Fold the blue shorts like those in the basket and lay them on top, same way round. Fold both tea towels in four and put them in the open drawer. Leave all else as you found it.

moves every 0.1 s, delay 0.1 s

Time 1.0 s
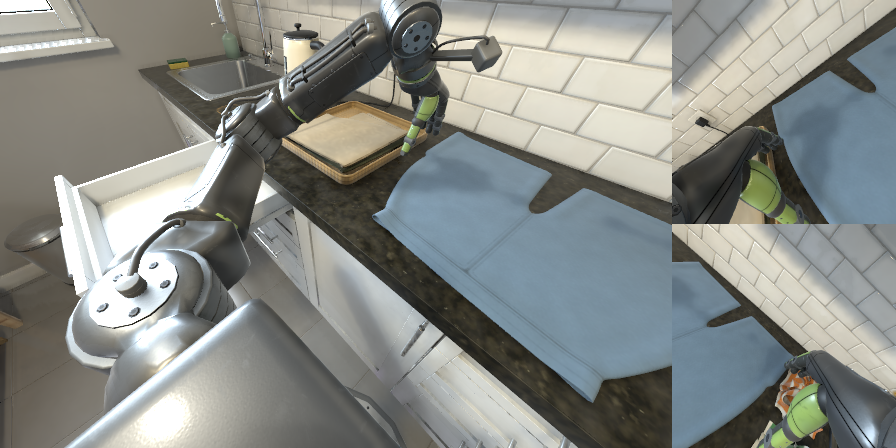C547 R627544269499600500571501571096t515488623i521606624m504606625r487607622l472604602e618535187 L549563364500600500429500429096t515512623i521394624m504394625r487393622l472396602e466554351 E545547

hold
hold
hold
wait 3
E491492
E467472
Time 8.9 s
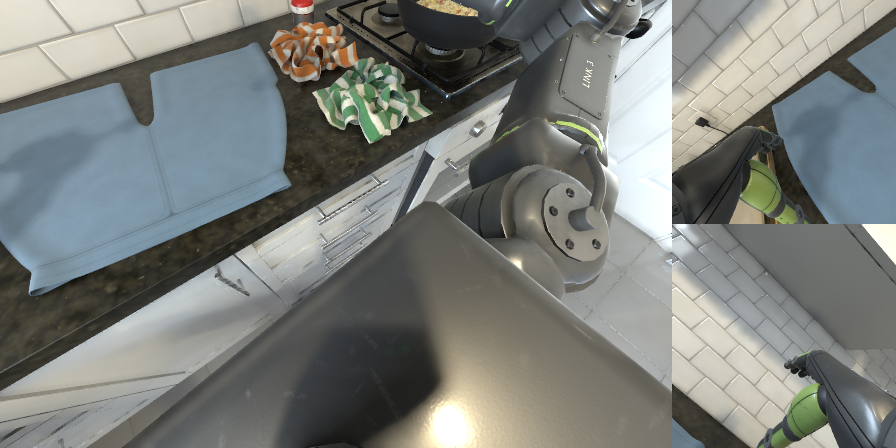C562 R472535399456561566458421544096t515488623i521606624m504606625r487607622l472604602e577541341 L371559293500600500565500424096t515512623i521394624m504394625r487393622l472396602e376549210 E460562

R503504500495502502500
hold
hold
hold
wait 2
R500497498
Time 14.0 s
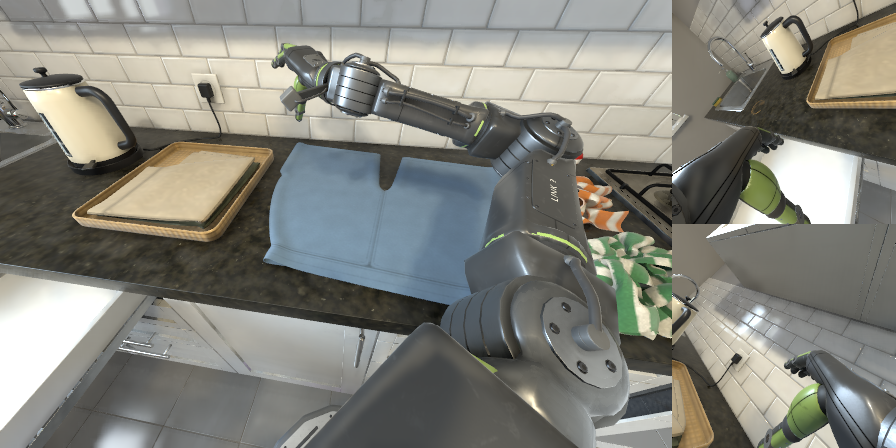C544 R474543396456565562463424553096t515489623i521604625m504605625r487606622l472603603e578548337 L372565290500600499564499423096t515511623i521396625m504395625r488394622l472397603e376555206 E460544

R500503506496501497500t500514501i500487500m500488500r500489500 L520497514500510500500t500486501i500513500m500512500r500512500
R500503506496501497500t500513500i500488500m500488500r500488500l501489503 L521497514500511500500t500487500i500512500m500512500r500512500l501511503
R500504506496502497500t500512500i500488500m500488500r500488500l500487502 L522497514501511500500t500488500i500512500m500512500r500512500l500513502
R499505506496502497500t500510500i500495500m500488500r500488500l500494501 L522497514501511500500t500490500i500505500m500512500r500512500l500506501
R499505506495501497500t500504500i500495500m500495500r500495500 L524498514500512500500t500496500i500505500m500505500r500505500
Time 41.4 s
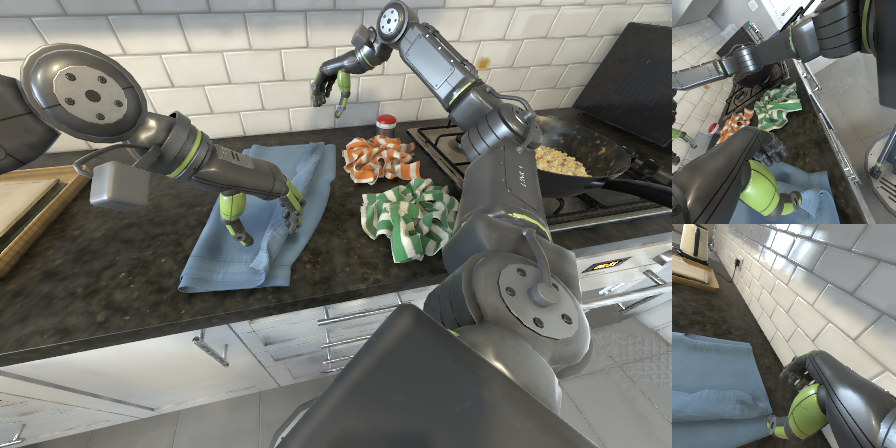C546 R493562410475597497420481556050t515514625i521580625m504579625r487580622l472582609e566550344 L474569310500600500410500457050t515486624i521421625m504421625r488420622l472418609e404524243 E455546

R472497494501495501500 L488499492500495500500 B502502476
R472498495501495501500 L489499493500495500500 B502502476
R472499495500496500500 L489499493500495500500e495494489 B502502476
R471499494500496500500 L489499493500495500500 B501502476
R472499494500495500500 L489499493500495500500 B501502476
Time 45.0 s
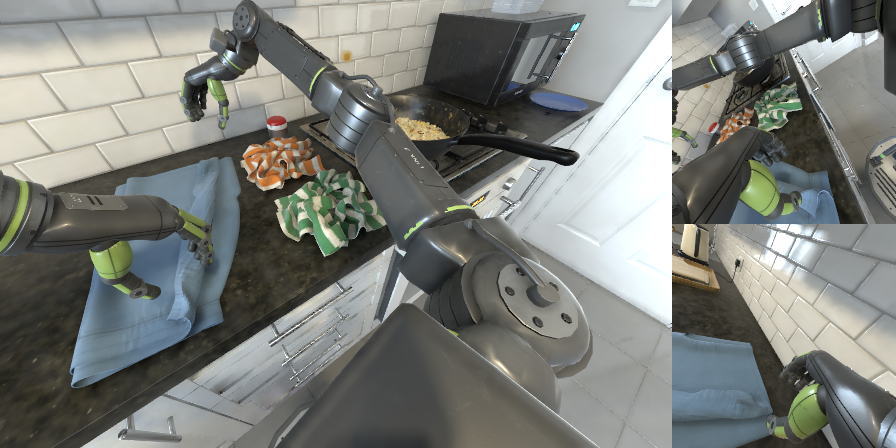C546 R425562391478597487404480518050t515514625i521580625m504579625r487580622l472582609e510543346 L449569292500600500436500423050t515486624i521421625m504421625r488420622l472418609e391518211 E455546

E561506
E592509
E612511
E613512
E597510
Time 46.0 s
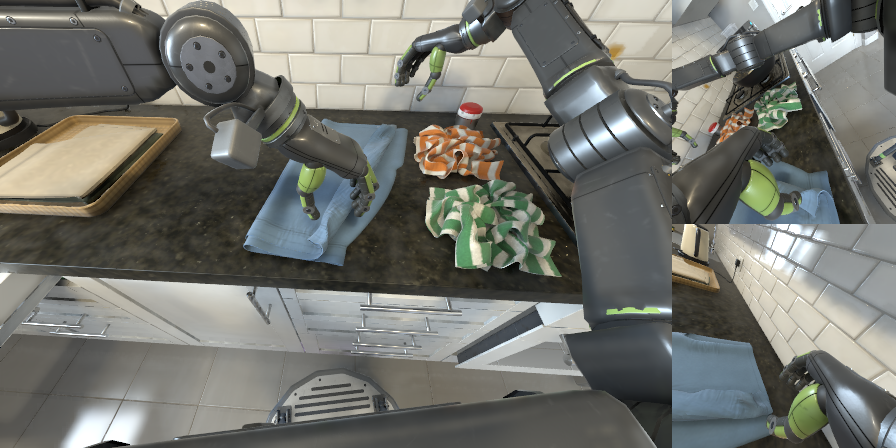C551 R545561403474597504437480575050t515514625i521580625m504579625r487580622l472582609e581541313 L500568311500600500402500482050t515486624i521421625m504421625r488420622l472418609e404517286 E495550

hold
hold
R490500497501499498500t500503500i500498500m500498500r500498500l501496500 L496499504500502500500t500497500i500502500m500502500r500502500l500501500
R480501495501497496500t500512500i500488500m500488500r500488500l501486500 L494499509500505500500t500488500i500512500m500512500r500512500l500511500
R475503494501497495500t500512500r500488500l500486500 L492500512500506500500t500488500r500512500
R474504494501497495500t500512500i500488500m500488500r500488500l500487500 L491501512500507500500t500489500i500512500m500512500r500512500l500510500
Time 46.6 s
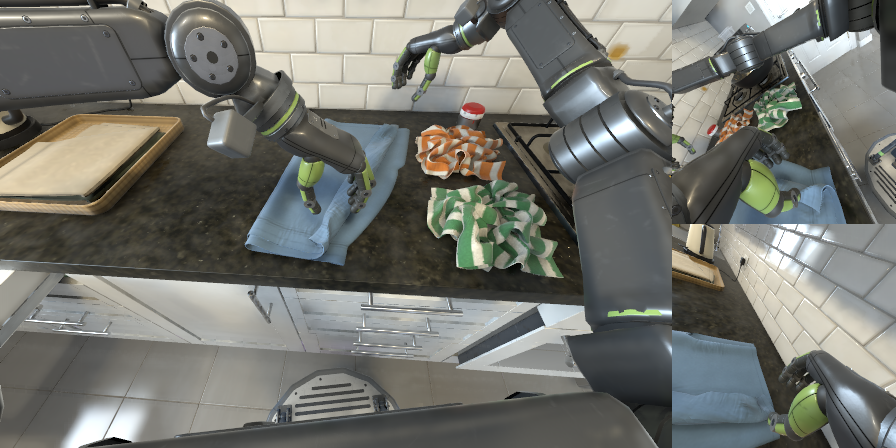C551 R540561402478597504435482574037t515521625i521573625m504572625r487573622l473573609e581542313 L499568314500600500401500487036t515479624i521428625m504428625r488427622l472425610e404519288 E495550

R474506493501496495500t500511500i500489500m500488500r500488500l500489500 L491502513500508500500t500490500i500512500m500512500r500513500l500511500
R474508493501496495500t500511500i500489500m500492500r500492500l500495500 L492503514500508500500t500490500i500510500m500510500r500506500l500512500
R475510493501496494500t501508498i499496499m500498499r500495500l500497500 L492504514500508500500t500492500i500506500m500505500r500506500l500506499
R474511493501495493500t500504500i500496500m500497500r500497500l500498500 L492504514501509500500t500496500i500503500m500503500l500504499
R476513493501495493500t501509497i500496499m500496499 L492506515501509500500l500501500e504511507
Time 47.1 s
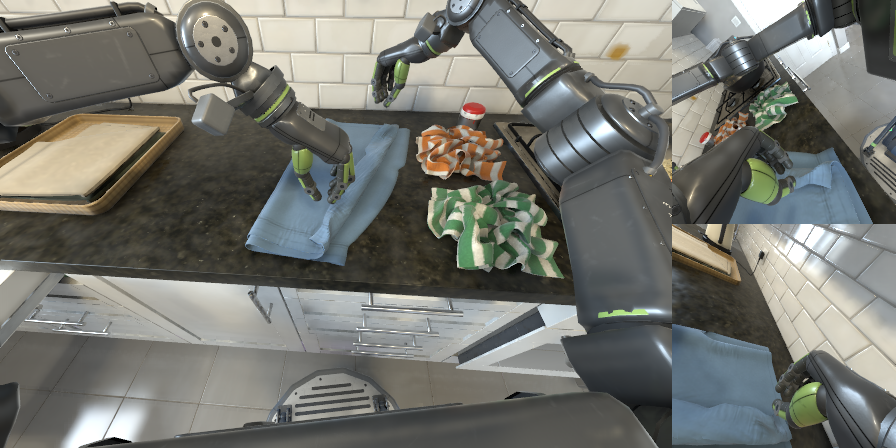C551 R527567398488599505428488568008t515537624i521559625m504560625r487559622l472561609e578543315 L495570322500600500400500502007t515465624i521442626m504442625r488441622l472439609e404527291 E495550

R479515493501495493500t500500501i500498500m500497500 L493507515500510500500t501494498i500505499m500503499e506511508
R483516493502495493500t500506498i500497499m500498499 L493508514500510500500t500499500i500500499m499500500e507512509
R485516493502495494500t499497501i500502501m500501501 L494510513500509500500i500499500m500499500
R488518494502495495500t500497501i500501501m500500501e497504501 L495513512500509500500
R490519494503494496500 L496517511500509500500
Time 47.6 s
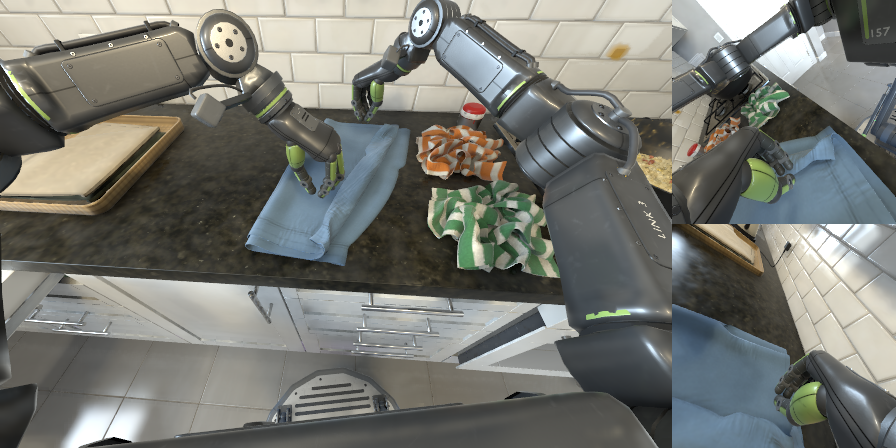C551 R517576395500600507421496561001t515540623i521556625m504557625r487557622l472559609e574545316 L491575330500600500402500520004t515463624i521444625m504443625r488442622l472440609e406533295 E495550

R493518495502494496500 L497520509500508500500
R494518495502495496500t500499500 L497520508501507500500
R495518495502496497500 L497520507501507500500
R496516496502496498500 L498518506500506500500
R498510498 L499510502
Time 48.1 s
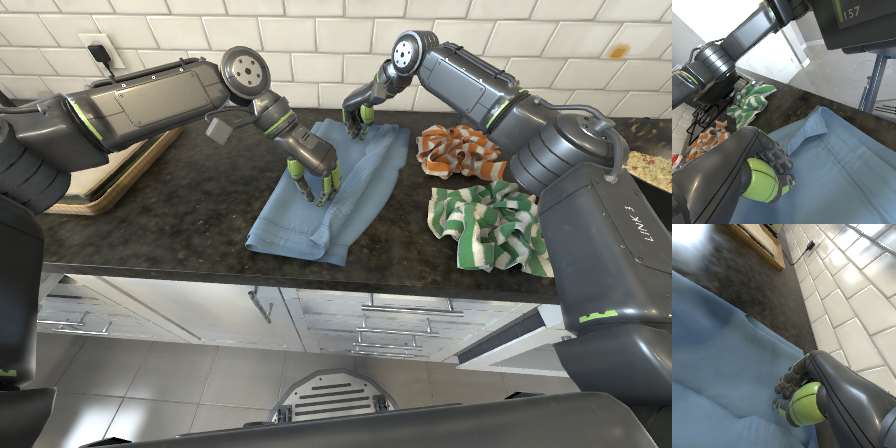C551 R514587393506599511415499553005t515537624i521557626m504557626r487557622l472559609e575549316 L490587335500600500406500534005t515463624i521443625m504443625r488442622l472440609e410541299 E495550

L500502500
R500498498500500499500 Le501497500
hold
R500498499500500500500
R501499499 L500499498
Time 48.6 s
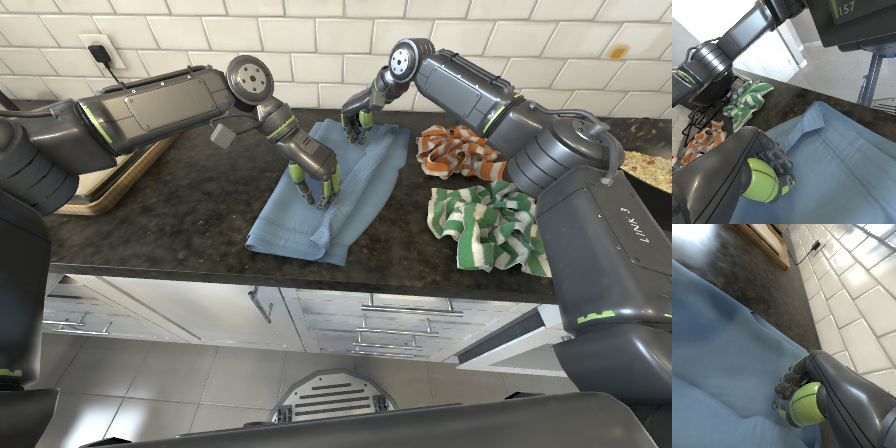C551 R514588393508599512414500551005t515537624i521557626m504557626r487557622l472559609e575551316 L489588336500600500407500536005t515463624i521443625m504443625r488442622l472440609e411543300 E495550

R505499496 L505499496
R510499494 L511499494
R514499493 L514499493
R514499493 L515499492
R513499493 L514499493
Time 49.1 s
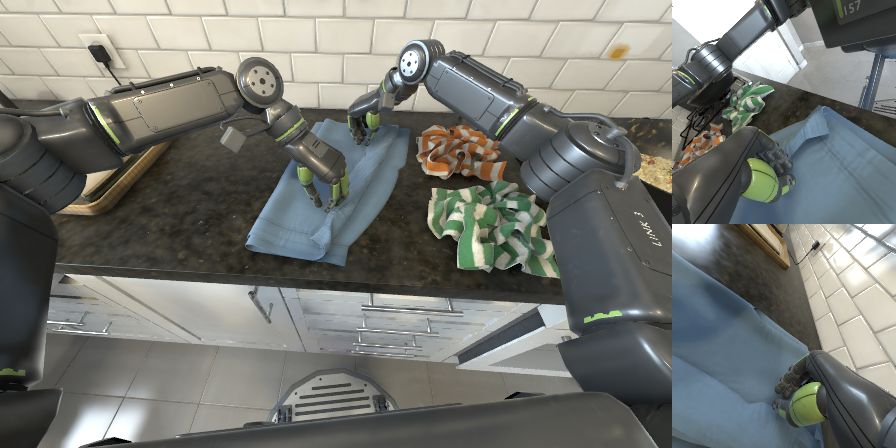C551 R518589391507599512414500552005t515537624i521557626m504557626r487557622l472559609e579551315 L494589334500600500407500536005t515463624i521443625m504443625r488442622l472440609e412542301 E495550

R512499493 L513499493
R512499493 L513499493
R512498493 L513499493e509496503
R512498493 L513499492
R513499493 L513499492
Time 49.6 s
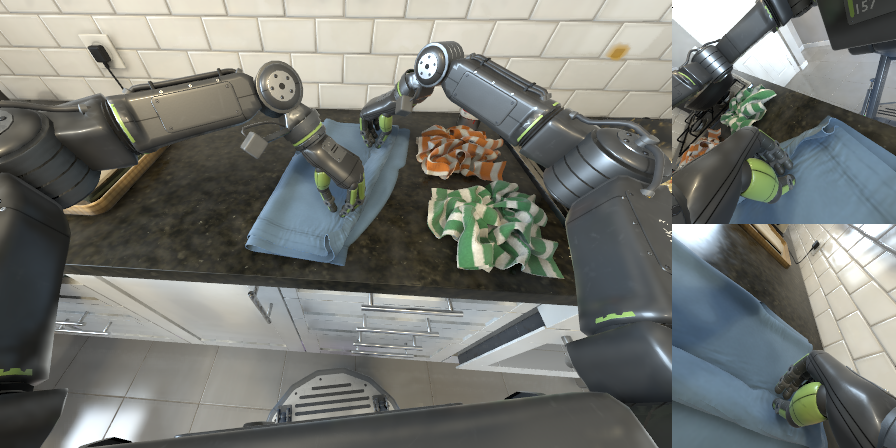C551 R525588388507599512414500552005t515537624i521557626m504557626r487557622l472559609e586552312 L502589330500600500407500536005t515463624i521443625m504443625r488442622l472440609e416541303 E495550

R513499493e511497495 L512499493
R511499494e510498494 L512499494
R506498496 L507499496
hold
hold
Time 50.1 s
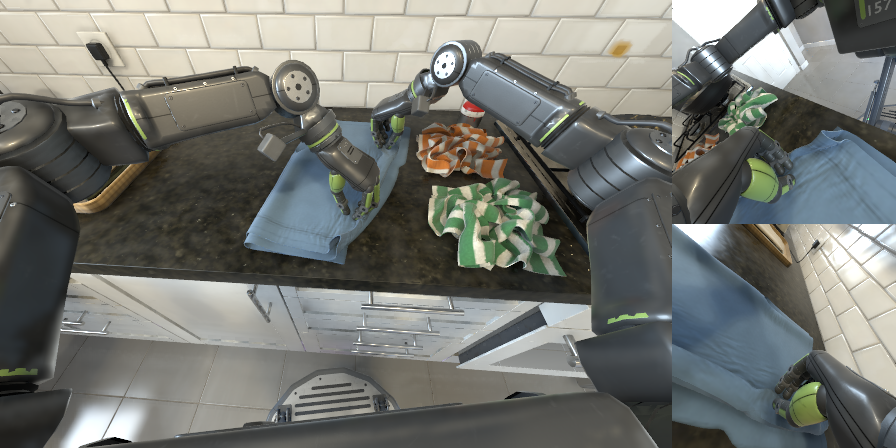C551 R531587386507599512414500552005t515537624i521557626m504557626r487557622l472559609e592550309 L507587328500600500407500536005t515463624i521443625m504443625r488443622l472440609e420540304 E495550

L499500499
hold
hold
R500499498
L500499498
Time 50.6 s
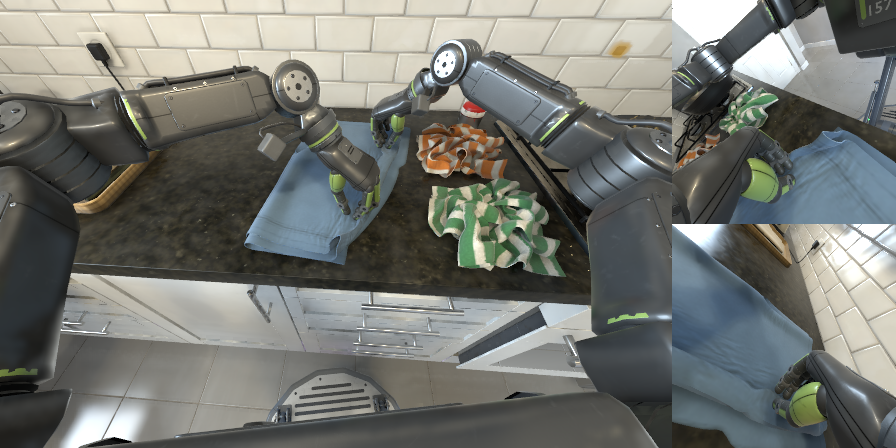C551 R531587385507599512414500551005t515537624i521557626m504557626r487557622l472559609e592550309 L507587328500600500407500535005t515463624i521443625m504443625r488443622l472440609e420540304 E495550

R500499499
hold
hold
hold
Re500494499
Re499487500
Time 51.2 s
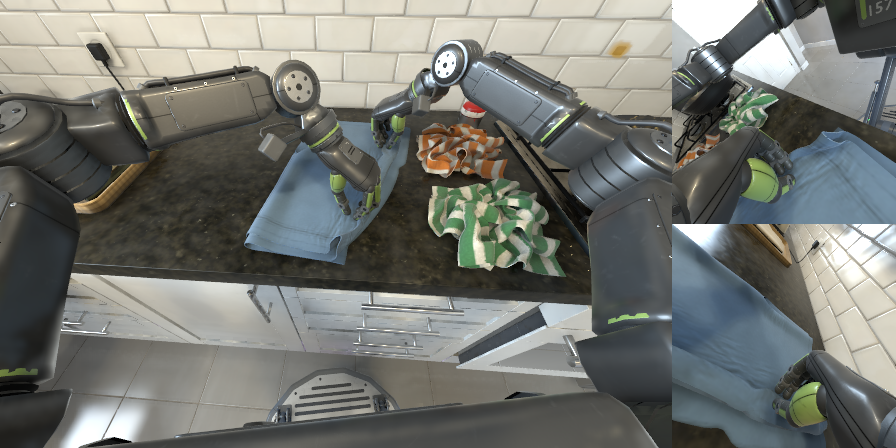C551 R531587385507599512414500551005t515537624i521557626m504557626r487557622l472559609e592549309 L508587328500600500407500536005t515463624i521443625m504443625r488443622l472440609e420540304 E495550

Re499482499 L499499499
R499498499e499479497
Re497479498
Re496480498
Re495480498
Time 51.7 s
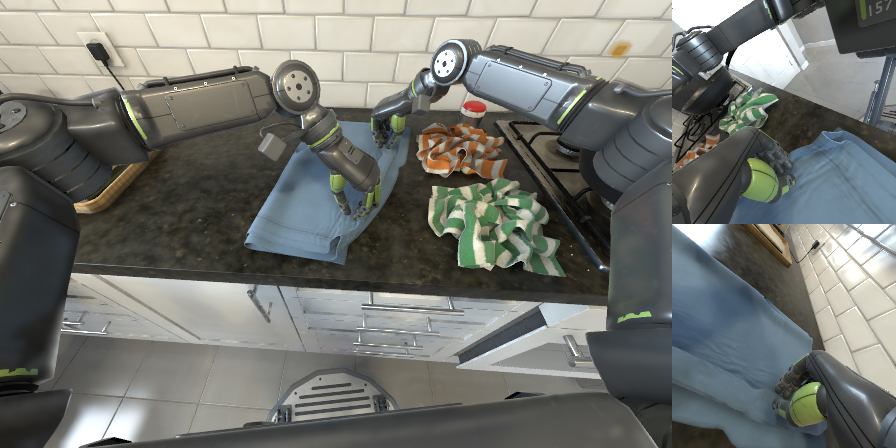C551 R531587386507599512414500552005t515537624i521557626m504557626r487557622l472559609e592540308 L508587328500600500407500536005t515463624i521443625m504443625r488443622l472440609e420540304 E495550

Re494481498
Re493482498
Re492482498
Re491482498
hold
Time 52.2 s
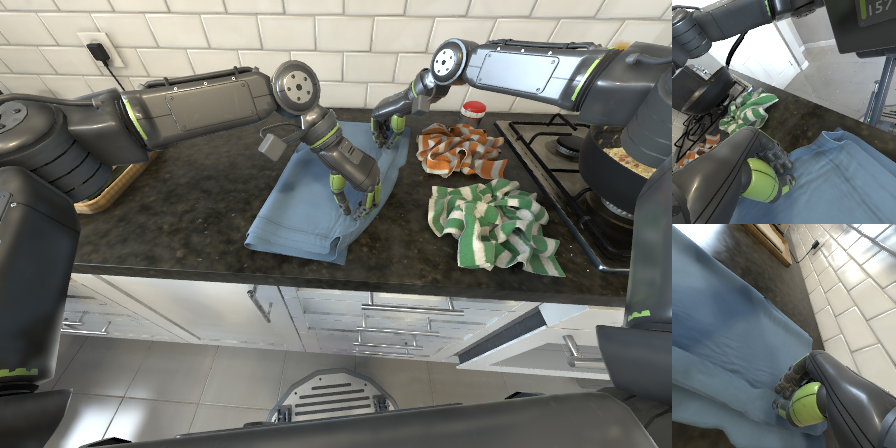C551 R531588386507599512414500552005t515537624i521557626m504557626r487557622l472559609e588528306 L508587328500600500407500535005t515463624i521443625m504443625r488443622l472440609e420540304 E495550

Re496495499
hold
hold
hold
hold
R505499496 L505499496
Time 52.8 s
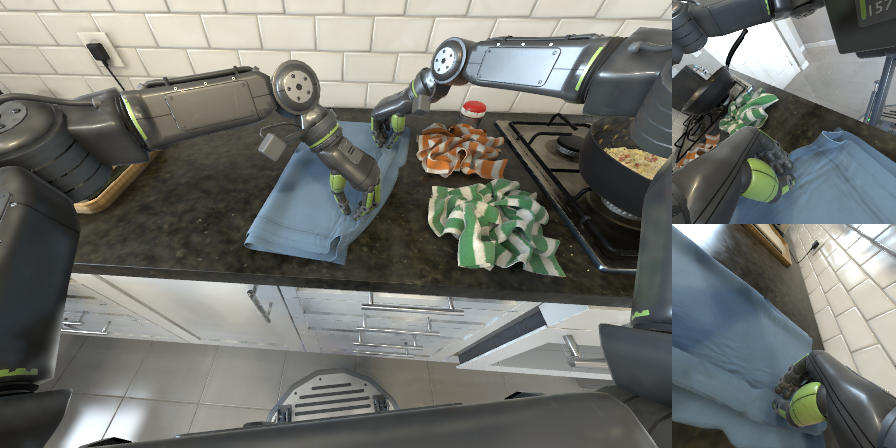C551 R531587386507599512414500552005t515537624i521557626m504557626r487557622l472559609e587526306 L508587328500600500407500535005t515463624i521443625m504443625r488443622l472440609e420540304 E495550

R510499494 L511499493
R512499493e513506495 L514499492
R512499493e513508496 L513499493
R512499494 L513500493
R511499494 L513500493
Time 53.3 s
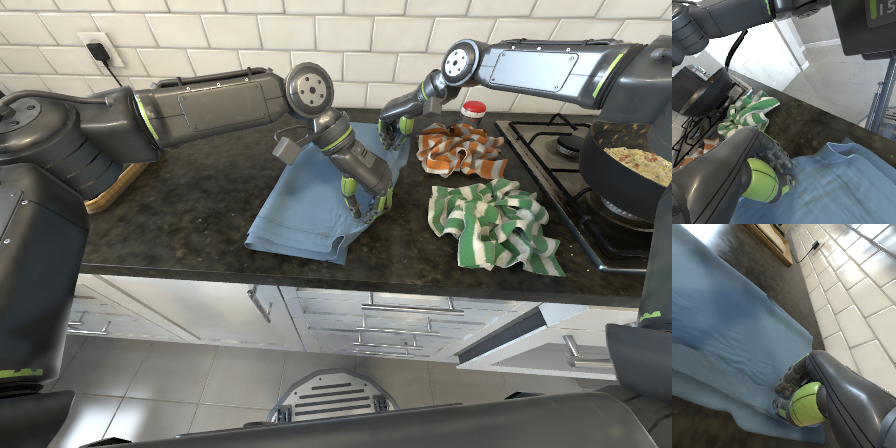C551 R537587383507599512414500552004t515538624i521557626m504557626r487557622l472559609e594528303 L514587325500600500407500536005t515463624i521443625m504443625r488443622l472440609e425539305 E495550

R510498494 L513499493
R511498494 L512498493
R511499493 L512498492
R512499493m500500499 L513499492
R512499493 L513499493e511496501
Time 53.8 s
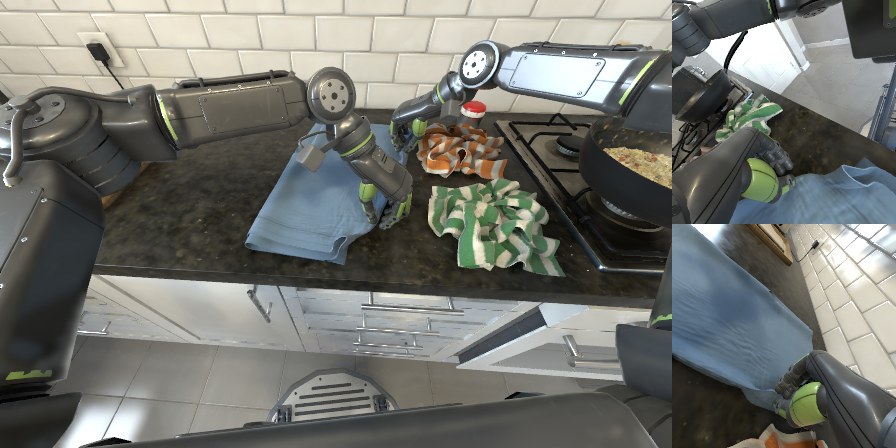C551 R542587380507599512414500552005t515537624i521557626m504557626r487557622l472559609e598528300 L521587322500600500406500535005t515464625i521443625m504443625r488443622l472440609e429539306 E495550

R510499494 L512499494
R505499496 L507499496
R501498498
hold
Lt500498499
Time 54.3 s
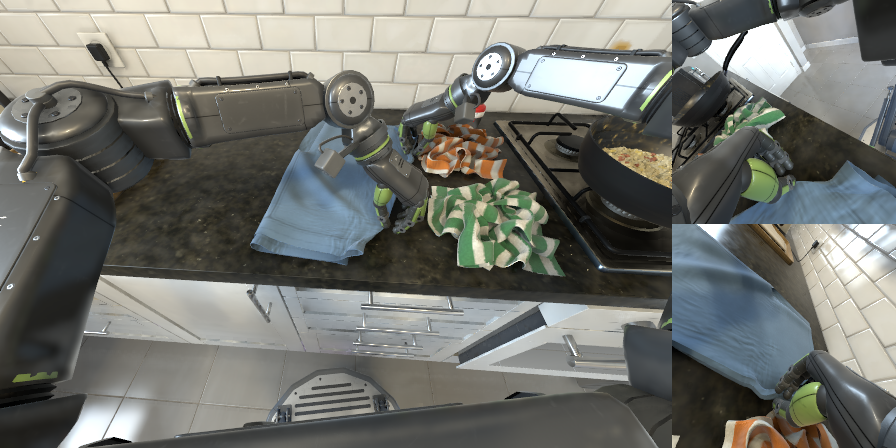C551 R547587378507599512414500552005t515537624i521557626m504556625r487557622l472559609e602529298 L526587320500600500407500536006t515464625i521443625m504443625r488443622l472440609e433538306 E495550

hold
hold
Lt501499500
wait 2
R499486499500501500500t500488500i500513499m500512500r500512500l500509500 L499488498500499500500t500512500i500487500m500488500r500492499l500492500
R500473499500502500500t500476500i500522499m500519500r500518500l501518501e496488498 L499478498500496500500t501528499i500480500m500481500r500478500l499482501
R500468498499502500500t500467500i500529500m500531501r500533500l498530500e495486497 L498474499500495500500t501543497i500472501m500469500r500470501l500471499
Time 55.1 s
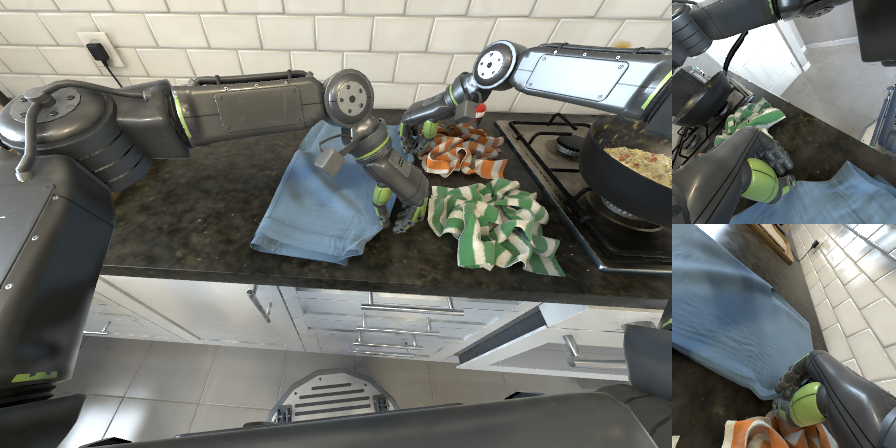C551 R547583378507599511415500553018t515531625i521563625m504563625r487564622l472564609e601526297 L526584320500600500406500534018t515470625i521436625m504436625r488438621l472436610e433535306 E495550

R499470497499502501500t500465499i500536499m500534501r501532501l497532495e496489498 L497475499500495500500t500538498i500463499m500465501r500462500l500465493
R499474498499502501500t500474499i500528499m500525501r501524500l500520495 L496477500500495500500i500471498r500475500l501478494
R500476499499503501500t500484498m500517499r500513499l502512494 L496479501500494500500t501508499m500484499r500484498l501488495
R500481497499503502500r500509499l502507496 L493481501500492499500t500501500m500493499r500494499l500495497
R501484496500503503500 L489483501501490497500e484487492
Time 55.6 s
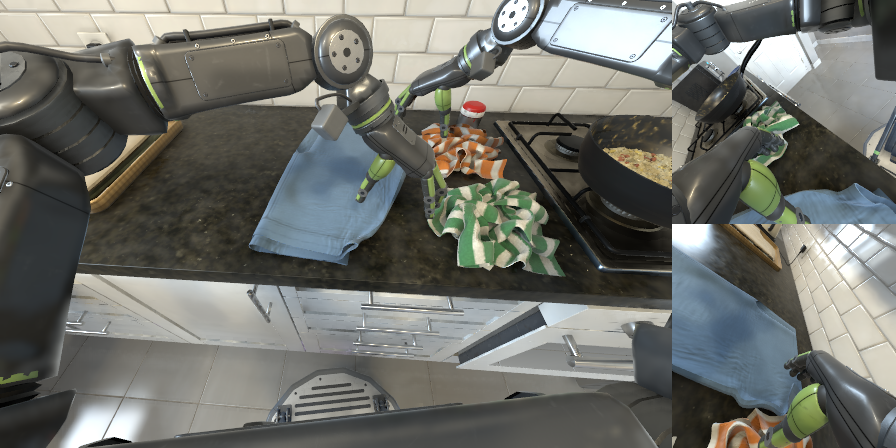C551 R547570378506599509417500556096t515489624i521606624m504602626r488601623l471600605e600522296 L524573320500600500403500525096t516512623i521395624m504397626r488397622l472399604e431529304 E495550

R501485494501504504500 L482483503501488496500t499500500e476487489
R501486493501505504500m500501500 L474483504500487496500
R501487491501505504500 L467483506500486496500
R501488490501505505500e512504491 L461484509500486496500
R501489489501505505500 L456485510500485496500
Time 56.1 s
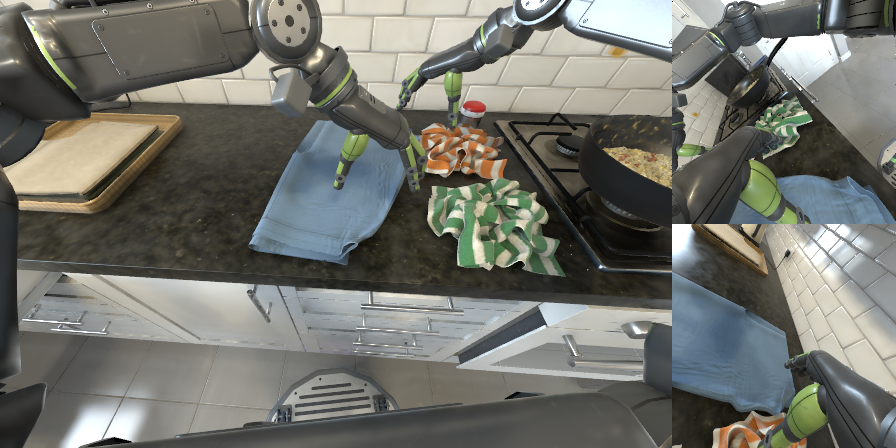C551 R548563375499600510422493562096t515487623i521606624m504606625r488607622l473602604e603520291 L514564323507600501400507502096t515512623i521394624m504394626r487393622l472398604e417524297 E495550

R502490489501505505500 L453486511500485496500e459499475
R502490488501506505500 L451489511500485496500e461500473
R501491487501506505500 L452491512501485496500
R500491488501506505500 L457494512501484496500
R500493489502506504500 L461497512501484495500
